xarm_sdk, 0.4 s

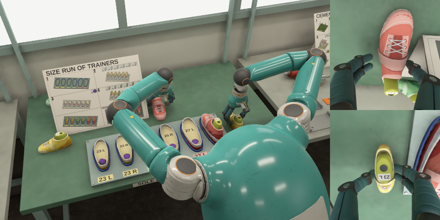R 360 -226 40, -1 0 -100, 21 98 0, 36, tips 0 -27 145, 12 26 146, -12 27 147. L 638 3 44, 37 -10 -92, 25 97 0, 74, tips 0 56 146, 12 -35 147, -12 -36 147. Base. Camera -353 534 1015, 65 -36 -67, -51 -86 -2
right.set_servo_cartesian([360.0, -226.0, 40.3, -179.7, -0.3, 167.9])
right.set_gripper_position(245)
right.move_thumb(0.0, -27.1, 145.1)
right.move_index(11.5, 25.9, 146.5)
right.move_middle(-11.5, 26.7, 146.5)
left.set_servo_cartesian([638.2, 2.8, 43.6, -179.8, 22.5, 165.6])
left.set_gripper_position(499)
left.move_thumb(0.0, 55.8, 145.6)
left.move_index(11.5, -35.1, 146.6)
left.move_middle(-11.5, -35.5, 146.6)
base.move(0.0, 0.0, 0.0)

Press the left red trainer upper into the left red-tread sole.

right.set_servo_cartesian([363.6, -223.6, 83.8, -179.7, -0.3, 167.9])
right.set_gripper_position(131)
right.move_thumb(0.0, 5.7, 129.8)
right.move_index(11.5, -0.5, 136.4)
right.move_middle(-11.5, -0.7, 136.4)
left.set_servo_cartesian([638.2, 3.0, 43.9, -179.8, 22.5, 165.6])
left.set_gripper_position(349)
left.move_thumb(0.0, 39.5, 145.5)
left.move_index(11.5, -23.2, 145.7)
left.move_middle(-11.5, -23.7, 145.7)
